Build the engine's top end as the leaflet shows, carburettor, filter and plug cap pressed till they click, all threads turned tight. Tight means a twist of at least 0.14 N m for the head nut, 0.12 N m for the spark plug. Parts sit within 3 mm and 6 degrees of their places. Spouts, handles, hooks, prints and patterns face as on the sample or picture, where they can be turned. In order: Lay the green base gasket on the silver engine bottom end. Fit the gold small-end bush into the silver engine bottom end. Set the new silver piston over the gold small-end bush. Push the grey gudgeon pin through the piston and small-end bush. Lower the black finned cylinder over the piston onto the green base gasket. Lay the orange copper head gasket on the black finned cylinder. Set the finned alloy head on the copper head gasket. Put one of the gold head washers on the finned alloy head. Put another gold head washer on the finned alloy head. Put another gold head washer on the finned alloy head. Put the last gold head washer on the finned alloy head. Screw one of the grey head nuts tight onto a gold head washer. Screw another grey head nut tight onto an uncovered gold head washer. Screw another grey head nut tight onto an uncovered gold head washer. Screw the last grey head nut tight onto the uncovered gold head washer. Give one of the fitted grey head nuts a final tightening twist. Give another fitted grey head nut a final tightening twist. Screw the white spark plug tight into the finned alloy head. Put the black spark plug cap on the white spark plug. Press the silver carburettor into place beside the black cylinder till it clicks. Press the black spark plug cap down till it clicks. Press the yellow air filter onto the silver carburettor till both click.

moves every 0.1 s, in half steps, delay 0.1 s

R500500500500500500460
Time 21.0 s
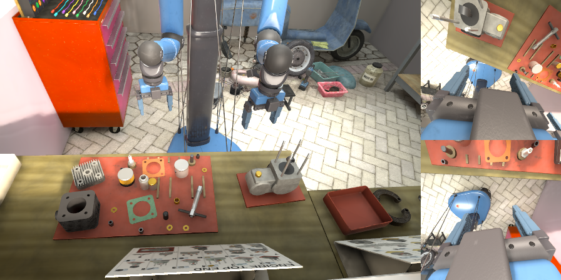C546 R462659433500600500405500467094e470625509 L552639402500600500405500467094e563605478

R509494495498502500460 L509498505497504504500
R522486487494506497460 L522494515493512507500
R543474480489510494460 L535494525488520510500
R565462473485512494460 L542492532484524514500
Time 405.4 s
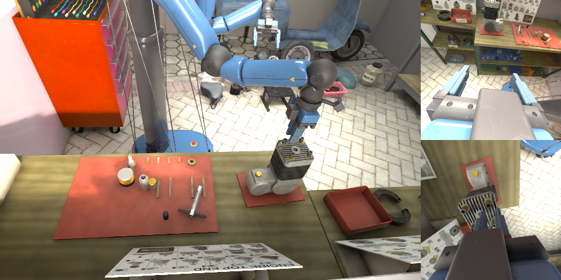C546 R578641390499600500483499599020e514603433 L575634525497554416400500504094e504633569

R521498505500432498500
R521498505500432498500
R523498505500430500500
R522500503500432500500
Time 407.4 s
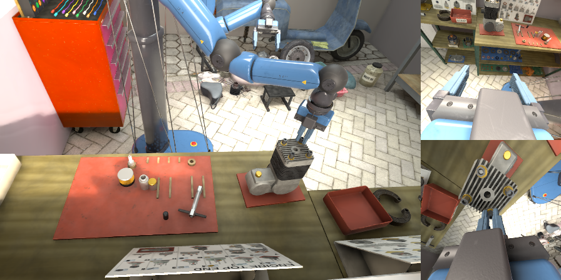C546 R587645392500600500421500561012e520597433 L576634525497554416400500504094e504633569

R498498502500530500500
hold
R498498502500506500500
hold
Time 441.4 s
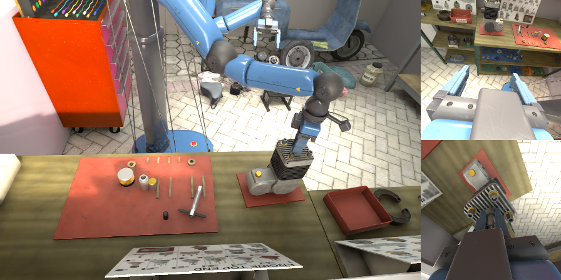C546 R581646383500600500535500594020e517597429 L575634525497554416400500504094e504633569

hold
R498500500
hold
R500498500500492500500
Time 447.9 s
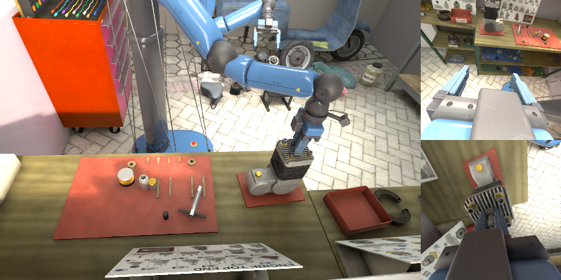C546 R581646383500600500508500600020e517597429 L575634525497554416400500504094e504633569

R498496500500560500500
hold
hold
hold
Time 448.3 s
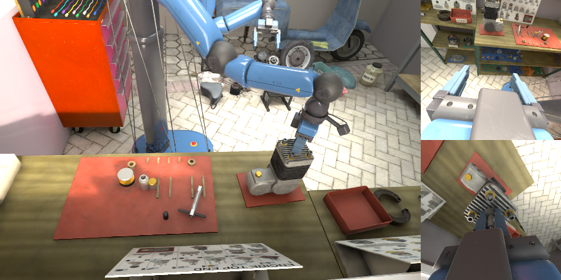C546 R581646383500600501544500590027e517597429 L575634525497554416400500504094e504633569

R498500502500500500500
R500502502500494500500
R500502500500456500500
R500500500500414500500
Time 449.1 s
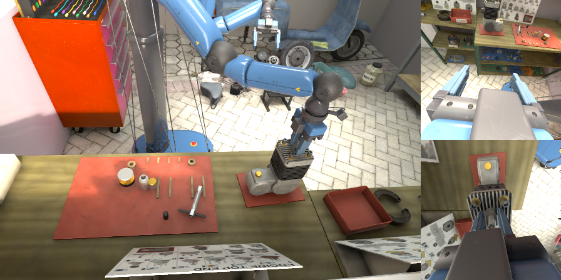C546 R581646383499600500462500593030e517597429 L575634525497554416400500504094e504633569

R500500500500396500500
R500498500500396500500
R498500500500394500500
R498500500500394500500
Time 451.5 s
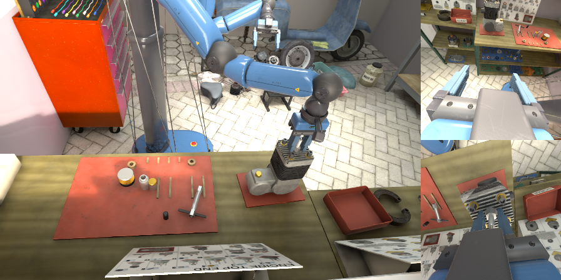C546 R581646383500600500600500507030e517597429 L575634525497554416400500504094e504633569

hold
hold
hold
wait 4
R498498502500546500500
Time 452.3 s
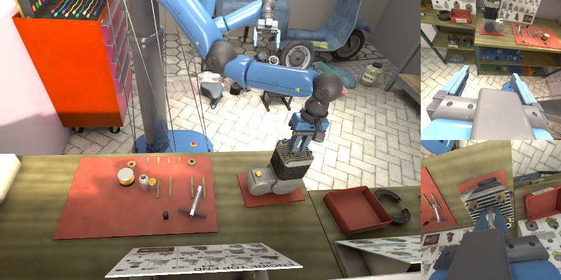C546 R581646383500600500600500507020e517597429 L575634525497554416400500504094e504633569

R498498500500592500500
R498498500500606500500
R500498500500606500500
R500498500500606500500
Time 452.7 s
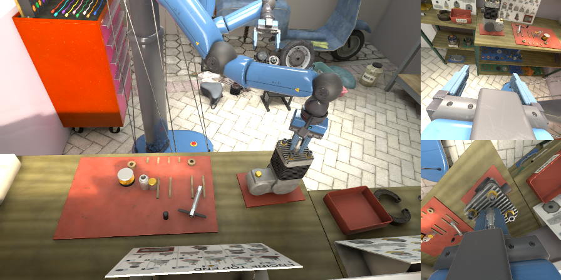C546 R581646383500600500589500454020e517597429 L575634525497554416400500504094e504633569

R500498500500608500500
R500498500500608500500
R500498500500606500500
R500498500500606500500
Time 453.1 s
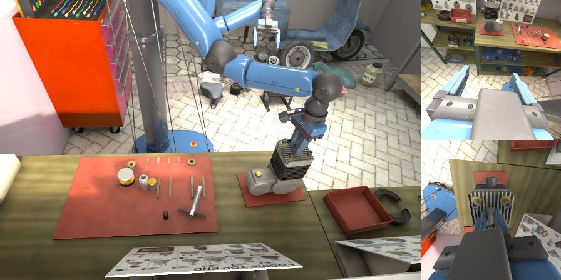C546 R581646383500600500526500403020e517597429 L575634525497554416400500504094e504633569

R500498500500608500500
R500498500500608500500
R500498500500606500500
R500498498500606500500
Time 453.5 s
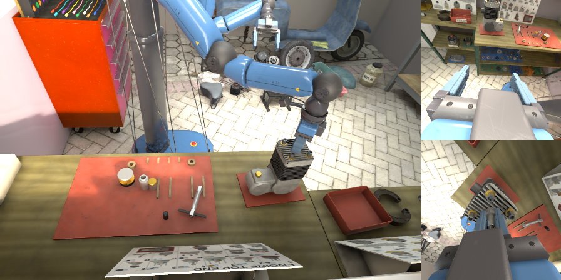C546 R581646383500600500447500415020e517597429 L575634525497554416400500504094e504633569

R500498498500608498500
R498498498500608498500
R498498498500606500500
R498498498500606500500
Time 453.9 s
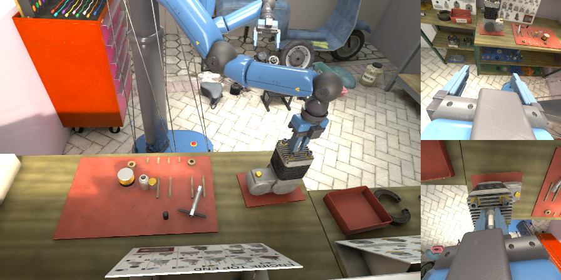C546 R581646383500600500402500481020e517597429 L575634525497554416400500504094e504633569

R498498500500608500500
R498498500500608500500
R498498500500606500500
R498498500500606500500
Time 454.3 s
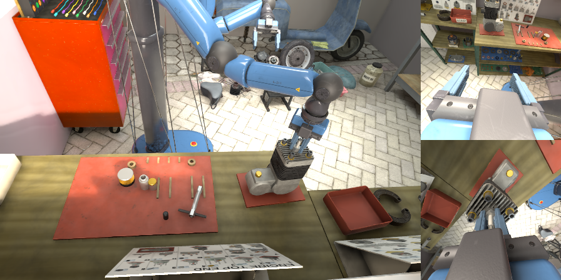C546 R581646383500600500419500559020e517597429 L575634525497554416400500504094e504633569

R498498500500600500500
R498498500500562500500
R498498500500522500500
hold
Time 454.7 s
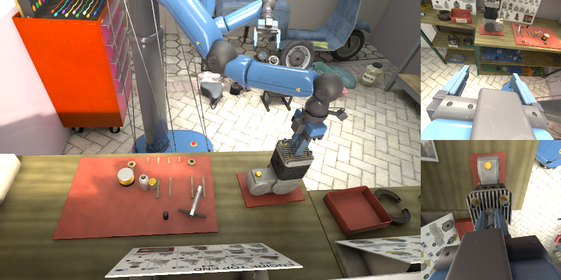C546 R581646383500600500473500596020e517597429 L575634525497554416400500504094e504633569

hold
R498498500500528500500
R498498500500558500500
R498498500500568500500
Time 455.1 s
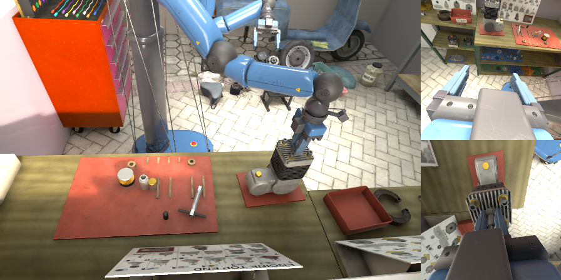C546 R581646383500600500483500599020e517597429 L575634525497554416400500504094e504633569

R498498500500566500500
R498498500500544500500
hold
hold
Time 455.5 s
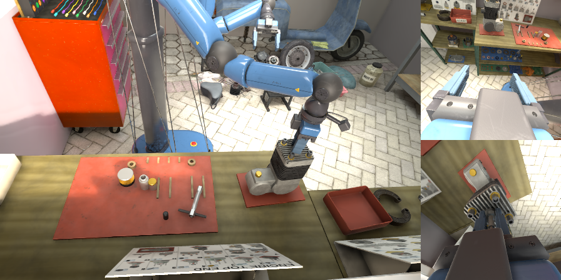C546 R581646383500600501524500597022e517597429 L575634525497554416400500504094e504633569

R500498498498504500510
R500498498498504500507
R500498500500502500500
hold
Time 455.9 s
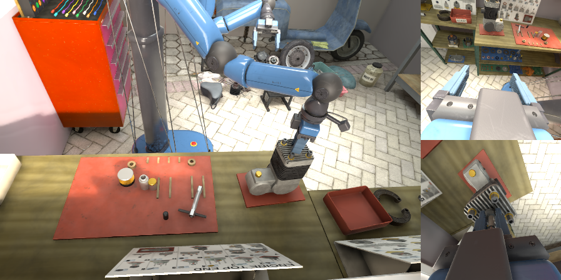C546 R581646383500600500526500597022e517597429 L575634525497554416400500504094e504633569

hold
hold
hold
hold
R500500500
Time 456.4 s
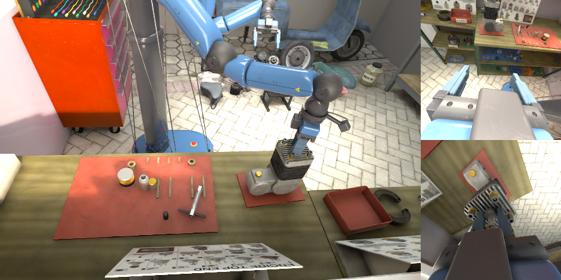C546 R581646383500600500527500596029e517597429 L575634525497554416400500504094e504633569

R500498500
R500488500
R500478500
R500468500
R500460500
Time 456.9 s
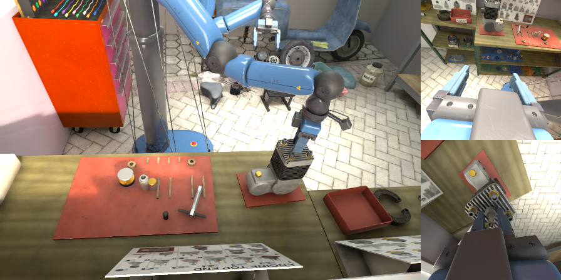C546 R581644383500600500527500596029e517597429 L575634525497554416400500504094e504633569

R500450500
R498442498
R488448482
R475462466500500500503
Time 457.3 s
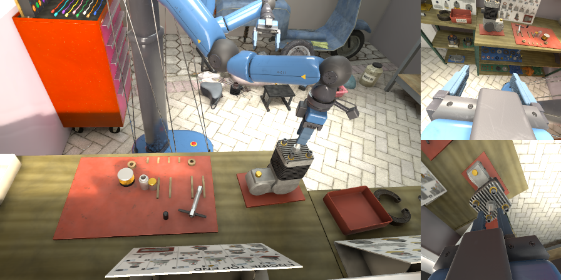C546 R581633383500600500527500596029e518594428 L575634525497554416400500504094e504633569

R459486446500498500500
R445512431
R436534428
R431546431500498500500
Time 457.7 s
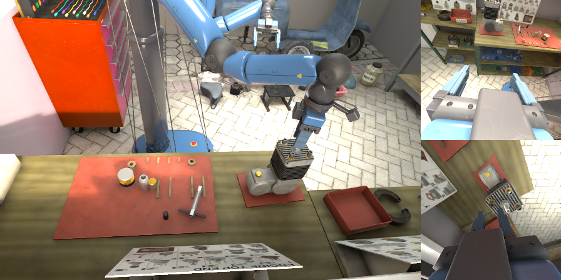C546 R573630371500600500526500597032e515593422 L575634525497554416400500504094e504633569

R429548435
R426548441
R421548446500498500500
R416548451
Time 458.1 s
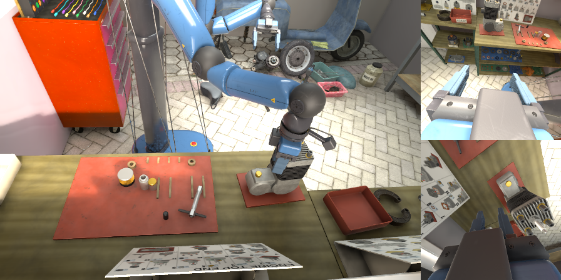C546 R557640357500600501525500597032e506596416 L575634525497554416400500504094e504633569

R413548457498498500500
R411548461
R410548467
R409548473500498500500
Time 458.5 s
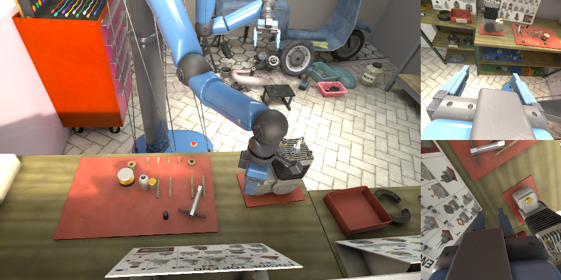C546 R538651346500600500523500597032e495602413 L575634525497554416400500504094e504633569

R406548478
R405548486
R404548492500498502500
R406548496
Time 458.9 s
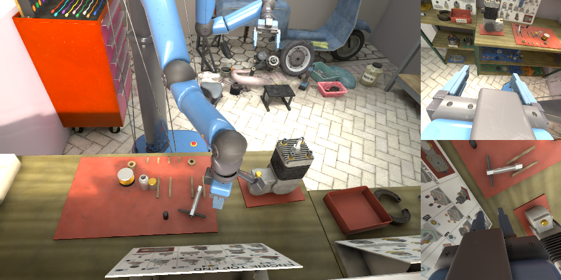C546 R517662341500600500523499597032e484608414 L575634525497554416400500504094e504633569

R409546503498498500500
R416542508
R426538511
R433534515
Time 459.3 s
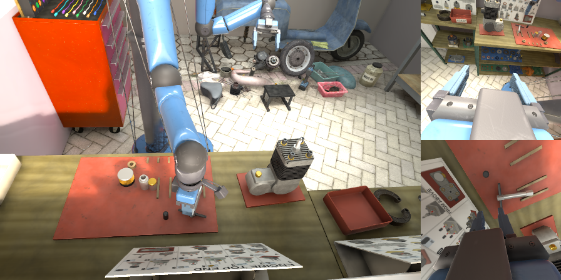C546 R496673342500600500521500598032e474614419 L575634525497554416400500504094e504633569

R441530516500498500500
R452526513
R462522513
R472520510
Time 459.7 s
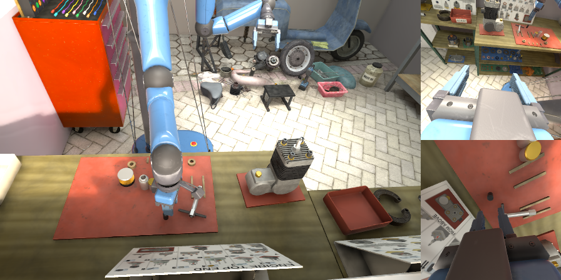C546 R483680345501600500520500598032e467618423 L575634525497554416400500504094e504633569

R485518504
R494516501
R500510502
hold
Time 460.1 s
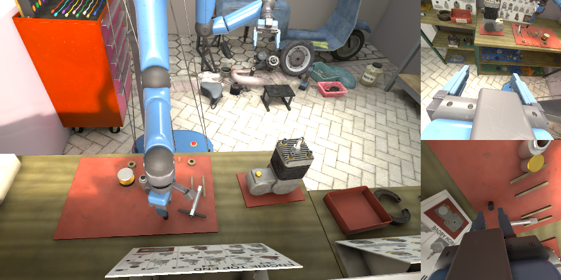C546 R479684346501600500520500598032e466619425 L575634525497554416400500504094e504633569

hold
R500498500
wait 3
R500512498500498502500
R500526498
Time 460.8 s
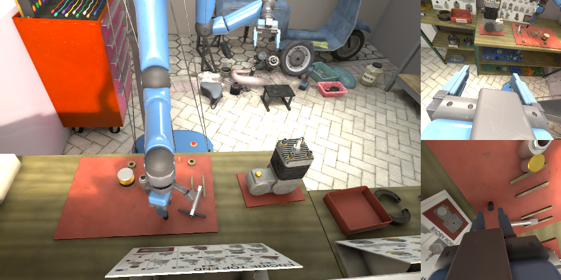C546 R479684346501600500520500598032e466620425 L575634525497554416400500504094e504633569

R502530500
R502528498
R500526498
R500524500
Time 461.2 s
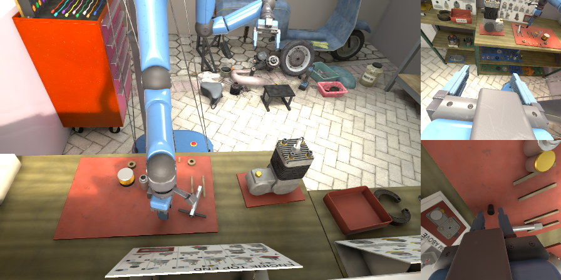C546 R480691346500600500519500598032e466619424 L575634525497554416400500504094e504633569

R500522502
R500518500
R500510500
hold
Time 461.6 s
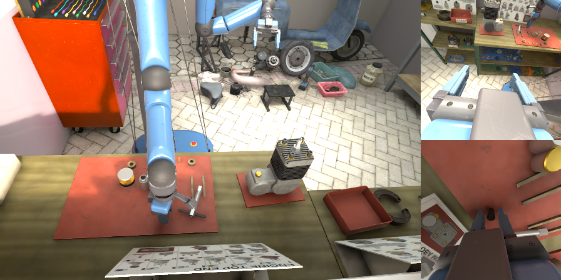C546 R480696346500600500519500598032e467618422 L575634525497554416400500504094e504633569

hold
hold
R500498502502500500468
hold
hold
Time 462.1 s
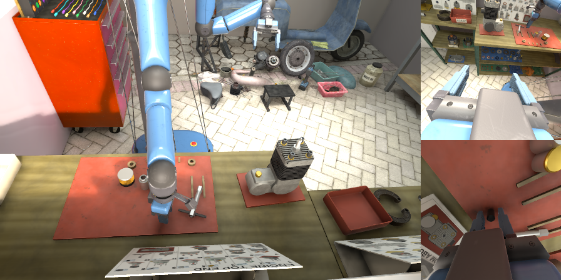C546 R480696346499600500519500598032e467618422 L575634525497554416400500504094e504633569

hold
hold
R498500500
hold
R500500500
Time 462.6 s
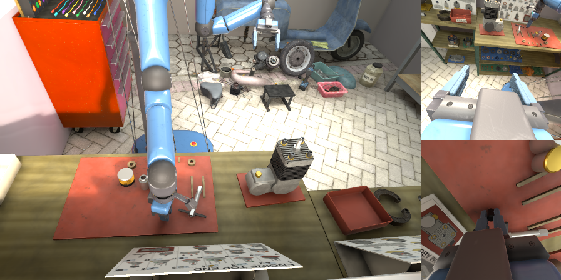C546 R479696346499600500519500598016e467618422 L575634525497554416400500504094e504633569

hold
hold
R500484500
R504464501
R524450503
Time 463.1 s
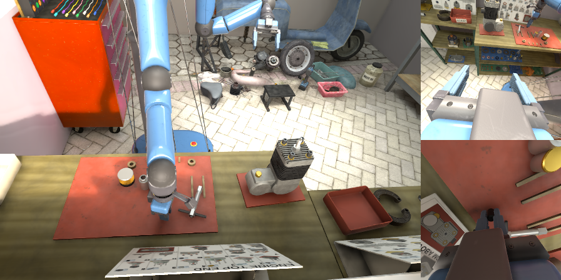C546 R480693346500600500519500598016e467618422 L575634525497554416400500504094e504633569

R549442509
R569440514500498500500
R580442518
R584444518
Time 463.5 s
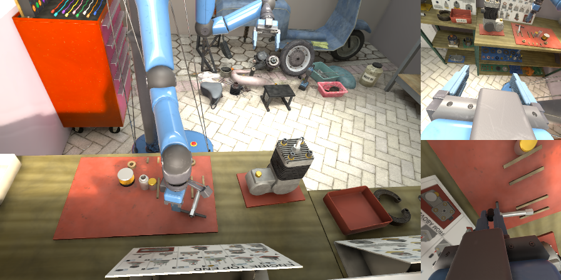C546 R491681348499600500519500598016e470619425 L575634525497554416400500504094e504633569

R584446518
R584446520
R584446522
R583446524500498500500
